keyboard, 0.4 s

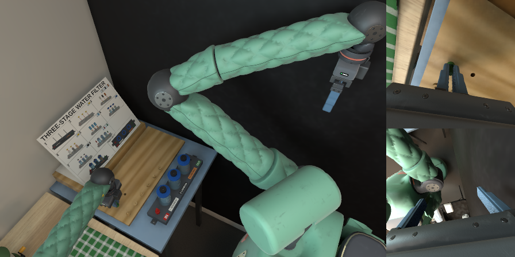R 375 536 566, 0 100 0, 51 0 86, 110. L -360 1140 533, 0 100 0, 27 0 96, 8. Base. Camera 2059, -1 77 64, 100 2 0

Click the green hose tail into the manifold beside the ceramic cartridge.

R> s1 L> d11 r23 w14 q1 x8
